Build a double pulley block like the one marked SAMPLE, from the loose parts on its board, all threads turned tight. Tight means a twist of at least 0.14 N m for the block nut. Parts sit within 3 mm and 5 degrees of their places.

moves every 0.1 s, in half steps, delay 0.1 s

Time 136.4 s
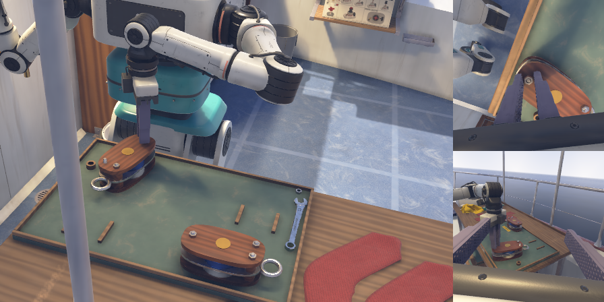C536 R387612542561507421421508440128e356681608 L464676501500600500528500404019e536621482

L500500500500492500500
L500500500500454500500
L500500500500414500500
L500500500500398500500
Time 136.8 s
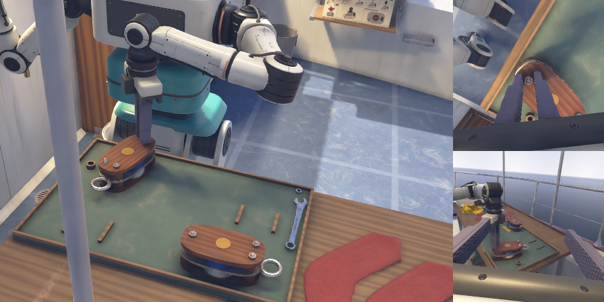C536 R387612542561507421421508440128e356681608 L464676501500600500559500419019e536621482

L500500500500396500500
L500498500500396500500
L500498500500396500500e503486501
L500500500500396500500
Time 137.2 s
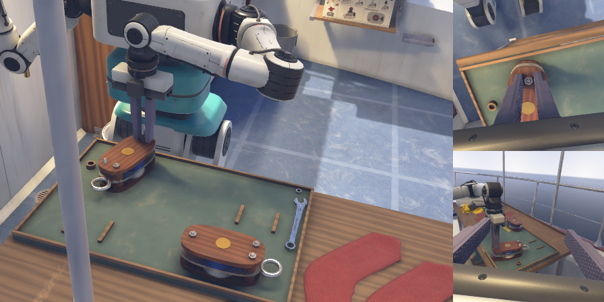C536 R387612542561507421421508440128e357681608 L464676501500600500599500486019e536618482

L500500500500394500500
L500500500500394500500
L500500500501396502500e508484503
L500502500499396503500
